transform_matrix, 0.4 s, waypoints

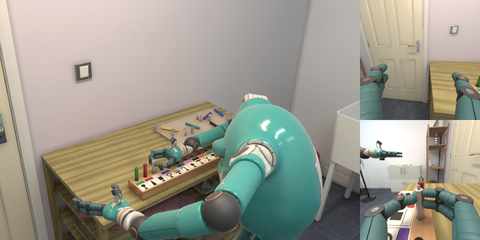R 444 -56 92, 59 81 -3, 81 -59 3, 8, tips 0 -13 130, 12 11 130, -12 11 131. L 536 332 205, 83 -55 -5, -55 -83 -6, 126, tips 0 75 145, 12 -74 147, -12 -74 147. Base. Camera 102 1246 977, 16 -88 -45, -98 -19 3
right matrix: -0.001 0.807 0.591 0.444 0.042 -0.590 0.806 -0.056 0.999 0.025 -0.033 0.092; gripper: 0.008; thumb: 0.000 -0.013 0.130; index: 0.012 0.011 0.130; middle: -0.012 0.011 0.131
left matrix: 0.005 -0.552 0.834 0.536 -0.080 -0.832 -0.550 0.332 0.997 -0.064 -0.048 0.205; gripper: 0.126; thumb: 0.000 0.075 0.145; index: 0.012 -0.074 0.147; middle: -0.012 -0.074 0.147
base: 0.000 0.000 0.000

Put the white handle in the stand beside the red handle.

right matrix: 0.005 0.807 0.591 0.444 0.035 -0.591 0.806 -0.055 0.999 0.017 -0.031 0.094; gripper: 0.000; thumb: 0.000 -0.005 0.125; index: 0.012 0.004 0.126; middle: -0.012 0.006 0.128
